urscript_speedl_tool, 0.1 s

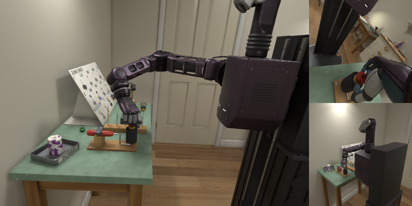R -66 307 647, 0 100 0, 66 0 -75, 22, tips 13 16 91, 14 64 91, 5 37 62, -8 34 55, -18 33 50. Base. Camera 400, 2 30 95, 100 -7 0

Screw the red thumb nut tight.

speedl(in_tool([-0.005, 0.003, 0.000, 0.01, -0.03, 0.03]), a=5)
rq_move(209)
set_thumb([0.000, 0.000, 0.000])
set_index([0.000, 0.000, 0.000])
set_middle([0.000, 0.000, 0.000])
set_ring([0.000, 0.000, 0.000])
set_little([0.000, 0.000, 0.000])
set_base([0.000, 0.000, 0.00])
